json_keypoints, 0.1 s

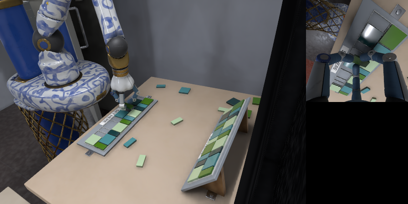R 334 58 36, -9 1 -100, 100 0 -9, 20, tips 0 -17 131, 16 7 133, -17 7 133. Base. Camera 865 -470 523, -50 67 -55, 84 53 -12
{"arm": {"points": [344.4, 57.1, 155.6, 313.9, 57.8, 37.8, 353.5, 58.0, 34.3], "thumb": [0.0, -17.4, 130.8], "index": [16.4, 6.7, 132.7], "middle": [-17.2, 7.0, 132.8]}, "base": [0.0, 0.0, 0.000]}

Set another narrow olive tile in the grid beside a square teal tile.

{"arm": {"points": [336.9, 59.1, 151.5, 312.7, 59.6, 33.3, 337.5, 59.7, 30.9], "thumb": [0.0, -16.7, 130.2], "index": [9.5, 5.3, 128.7], "middle": [-9.6, 5.4, 128.6]}, "base": [0.1, -0.1, 0.000]}
